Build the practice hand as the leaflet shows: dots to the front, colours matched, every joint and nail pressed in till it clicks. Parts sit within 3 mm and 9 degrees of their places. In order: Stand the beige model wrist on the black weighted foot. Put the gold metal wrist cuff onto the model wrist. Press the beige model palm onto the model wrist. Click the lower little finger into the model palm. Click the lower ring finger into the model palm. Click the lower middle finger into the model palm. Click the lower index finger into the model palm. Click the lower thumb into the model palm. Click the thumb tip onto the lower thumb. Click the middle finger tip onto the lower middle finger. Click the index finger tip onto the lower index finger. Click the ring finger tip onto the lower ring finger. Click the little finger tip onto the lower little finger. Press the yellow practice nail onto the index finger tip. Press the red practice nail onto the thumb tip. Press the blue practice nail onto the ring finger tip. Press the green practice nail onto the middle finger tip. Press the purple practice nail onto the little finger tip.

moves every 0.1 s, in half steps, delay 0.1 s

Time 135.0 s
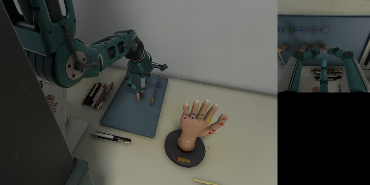C542 R506621391500600500429500429025t500479652i517510652m482510652e466545321

hold
hold
R500500500
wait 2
R498504499
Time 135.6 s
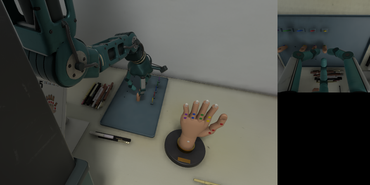C542 R506623391500600500429500429025t500479652i517510652m482510652e466545321

R498512499
R498522496
R498530496
R499534497
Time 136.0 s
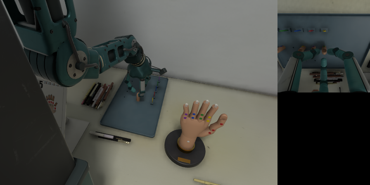C542 R506626390500600500429500429025t500479652i517510652m482510652e467545322

R500532500
R500524500
R500516500
hold
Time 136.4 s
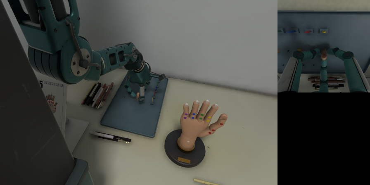C542 R506632390500600500429500429025t500479652i517510652m482510652e468545324

hold
hold
Rt500504500i497498500m504498500
hold
Rt500504500i496498500m504498500
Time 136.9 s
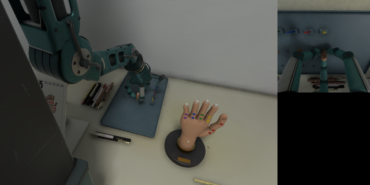C542 R506632390500600500429500429024t500480652i517510652m482510652e468545324

Rt500504500i496498500m504498500
Rt500504500i496498500m504498500
Rt500504500i499499500m504497500
Rt500504498i494497497m506496497
Rt500512493i483490489m517490489
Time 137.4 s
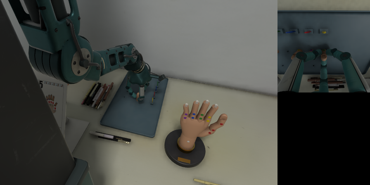C542 R506632390500600500429500429015t500485653i514508653m486508653e468545324

Rt500520488i474485481m526485480
Rt500521487i473484480m527484479
R500500500
hold
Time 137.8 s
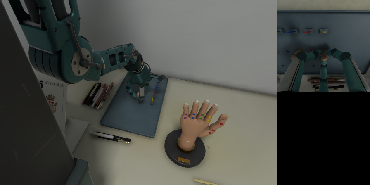C542 R506632390500600500429500429011t500487651i512507651m488507652e468545324

hold
hold
R500488500
R501474498500502500500
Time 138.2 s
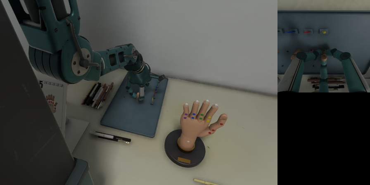C542 R506632390500600500429500429011t500487651i512507651m488507652e468545324

R504452493500506500500
R511436485500512500500
R521428471500520500500
R531430458498530499500
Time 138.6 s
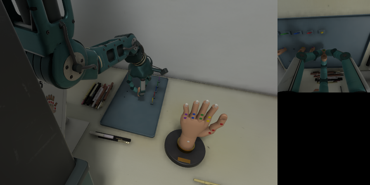C542 R507621388500600501425500434011t500487651i512507651m488507652e466545320

R544428442498544499500
R553426431500554500500
R561424422500560500500
R563428418497562501500
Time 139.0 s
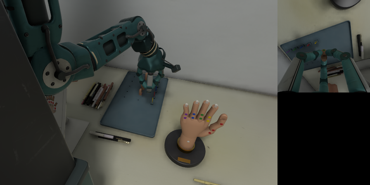C542 R517606376500600501408501461011t500487651i512507651m488507652e462545315

R565430417497562501500
R565432417498564499500
R565432417498564499500
R566432416497564501500
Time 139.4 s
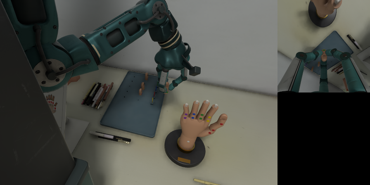C542 R530591358500600501400500505011t500487651i512507651m488507652e460545318

R565432417497564501500
R564430416497562501500
R559432425497556501500
R551436435497548501500
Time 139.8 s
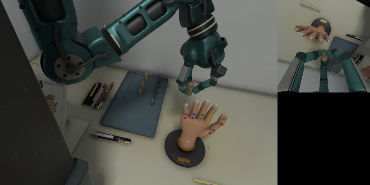C542 R542577341500600501412499548011t500487651i512507651m488507652e469545325

R537446452497536501500
R523458467497522501500
R513480482497512501500m527486480
R508498491498508499500t500519489m527486480
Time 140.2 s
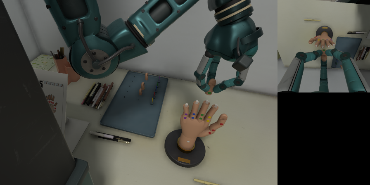C542 R549567332499600501425499566011t500487651i512507651m488507652e482544328

R503506495m527486480
R501506498m527486480
Rm527486480
Rm527486480
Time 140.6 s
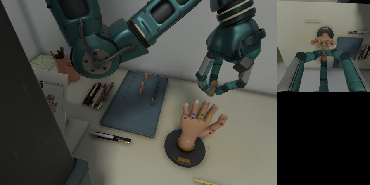C542 R550568331500600500427500568011t500487651i512507651m488507652e482544328

Rm527486480
Ri473485480m527486480
Rm527486480
R500500500m527486480
R500502500m527486480
R500504500502504501500m527486480
R499508502502506501500m527486480
R500510500m528486480
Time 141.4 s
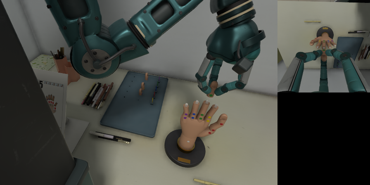C542 R550569331500600501428499569011t500487651i512507651m488507652e482544328

R500512500m528486480
R500510500m528486480
R499510502m528486480
R500510500m528487479
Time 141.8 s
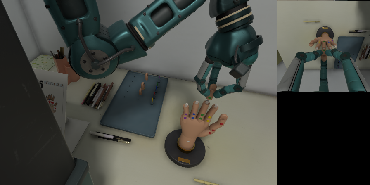C542 R550571331500600501429499570011t500487651i512507651m488507652e482544328

R500512500m528487479
R500512500m528487479
R500510500m528487480
R500510500m528487480
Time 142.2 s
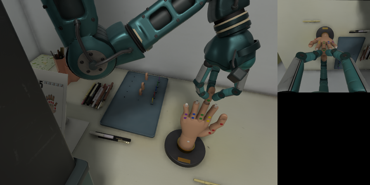C542 R550573331499600501429499570011t500487651i512507651m488507652e480544328

R500510500m528487480
R500512500m528487480
R500512500m528487480
R500512500m528487480
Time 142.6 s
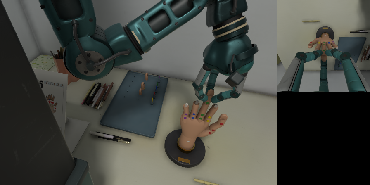C542 R550575331500600501429499570011t500487651i512507651m488507652e480545328

R500516500m528487480
R500520500m528487480
R500524500i474485481m528487480
Rt500520488
